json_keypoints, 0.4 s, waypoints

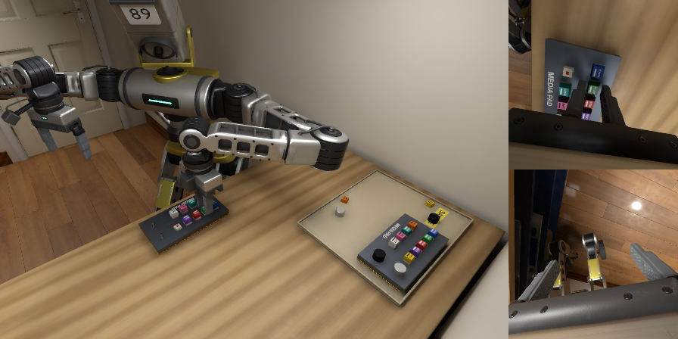R 306 -175 138, 0 0 -100, 0 -100 0, 110. L 298 214 45, 0 0 -100, 50 86 0, 24. Base. Camera 775 509 563, -76 -26 -59, -32 95 0
{"right": {"points": [306.0, -174.7, 258.1, 305.8, -109.5, 138.2, 305.7, -239.5, 138.0]}, "left": {"points": [298.5, 214.3, 165.3, 309.2, 233.2, 45.3, 287.3, 195.3, 45.3]}, "base": [0.0, 0.0, 0.000]}

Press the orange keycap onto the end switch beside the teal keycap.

{"right": {"points": [306.1, -174.7, 258.1, 305.9, -109.5, 138.2, 305.9, -239.5, 137.9]}, "left": {"points": [286.5, 249.2, 179.1, 290.9, 270.6, 59.1, 282.1, 227.8, 59.1]}}
